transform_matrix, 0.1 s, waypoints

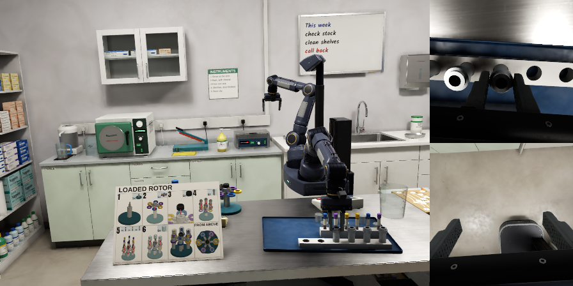R 169 -493 423, 1 -28 -96, -100 -4 0, 110. L 173 838 82, 3 17 -98, 99 -17 0, 31. Base. Camera 662 2105 690, -2 -98 -19, -100 3 -4
right matrix: 0.035 -0.999 0.007 0.169 -0.960 -0.036 -0.277 -0.493 0.277 0.003 -0.961 0.423; gripper: 0.110
left matrix: 0.169 0.985 0.027 0.173 0.970 -0.171 0.171 0.838 0.173 -0.002 -0.985 0.082; gripper: 0.031
base: 0.000 0.000 0.000

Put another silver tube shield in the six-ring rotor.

right matrix: 0.035 -0.999 0.007 0.170 -0.961 -0.036 -0.275 -0.493 0.275 0.003 -0.961 0.423
left matrix: 0.173 0.984 0.030 0.174 0.969 -0.176 0.173 0.838 0.176 -0.001 -0.984 0.105; gripper: 0.027
